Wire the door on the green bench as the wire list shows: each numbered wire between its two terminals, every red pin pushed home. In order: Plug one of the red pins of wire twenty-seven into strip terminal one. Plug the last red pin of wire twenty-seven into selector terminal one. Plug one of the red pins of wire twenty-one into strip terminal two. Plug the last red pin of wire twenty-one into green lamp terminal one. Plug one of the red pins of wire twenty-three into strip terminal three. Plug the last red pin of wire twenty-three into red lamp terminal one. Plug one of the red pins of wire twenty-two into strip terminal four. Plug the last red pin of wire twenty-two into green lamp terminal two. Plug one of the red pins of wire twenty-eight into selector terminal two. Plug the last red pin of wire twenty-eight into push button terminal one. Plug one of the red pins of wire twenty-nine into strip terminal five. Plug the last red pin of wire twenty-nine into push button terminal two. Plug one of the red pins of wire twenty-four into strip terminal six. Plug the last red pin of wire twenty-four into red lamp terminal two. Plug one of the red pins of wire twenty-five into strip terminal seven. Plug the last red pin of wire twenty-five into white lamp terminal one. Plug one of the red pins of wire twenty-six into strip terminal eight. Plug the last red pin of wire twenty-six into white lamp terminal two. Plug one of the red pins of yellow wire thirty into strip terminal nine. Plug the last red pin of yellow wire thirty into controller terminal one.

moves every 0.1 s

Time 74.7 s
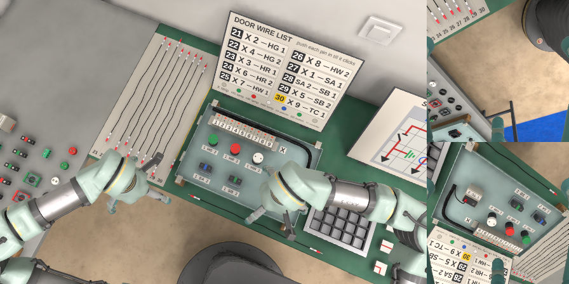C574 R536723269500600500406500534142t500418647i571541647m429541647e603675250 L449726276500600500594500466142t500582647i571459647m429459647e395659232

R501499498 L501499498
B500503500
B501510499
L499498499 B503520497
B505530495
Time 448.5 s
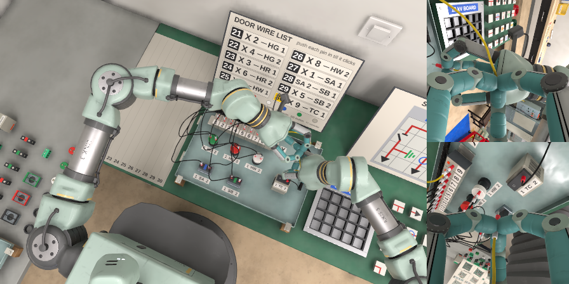C574 R555749293467592521470510405000t500491632i506503632m492505632e601691215 L556720301575553460565431530000t500506634i506496634m494497634e441683328

R489507497493519490500 L488519507500504500500
R490509498493519490500t500513490i485491485m518488483 L488522508500505500500
R490515497493518490500 L488532512500507500500
R492520498494517490500 L488541516500509500500
R493525498495515492500 L489551520500510500500
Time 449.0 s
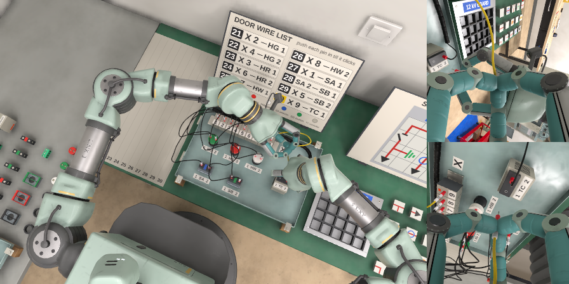C574 R552755292487598517446507416000t500491632i506503632m492505632e599689224 L551733306571553454568431524000t500506634i506496634m494497634e439695330

R495526499496511493500 L490552520500510500500
R497519499497507496500 L493538514500507500500
R498509499499503498500
hold
R498498498
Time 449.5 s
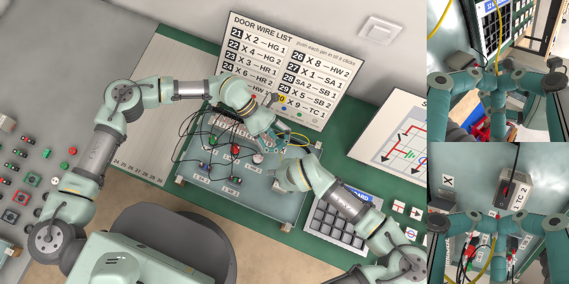C574 R551763292494599515438508422000t500491632i506503632m492505632e597691229 L549748311566553447570431518000t500506634i506496634m494497634e440708329

hold
hold
hold
R500504499i484492485m517487483
R501509498499500500500
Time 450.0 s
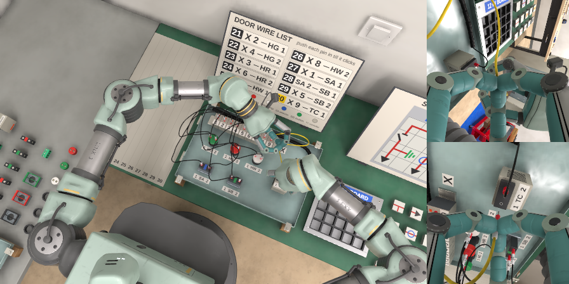C574 R551763292494599515438508422000t500491632i506503632m492505632e597691229 L549748311566553447570431518000t500506634i506496634m494497634e440707329

R501511498
R500509499
R498506500
R496504500
R496502501500500500500 Lt500499497i497502497m503501497
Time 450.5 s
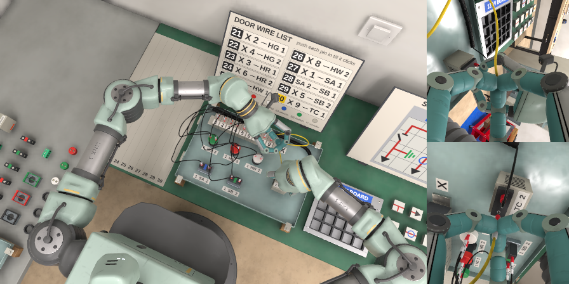C574 R552767292494599514438507422000t500491632i506503632m492505632e597694229 L549748311566553447570431518000t500506634i506496634m494497634e440707329

R496502500 Lt500506498i504499498m497497498
R497503500 Lt500510499i508496499m492495499
R498504499 Lt500509500m492495500
R499506499e499502503
R499508499i484491484m518486481e500502502 L497497501
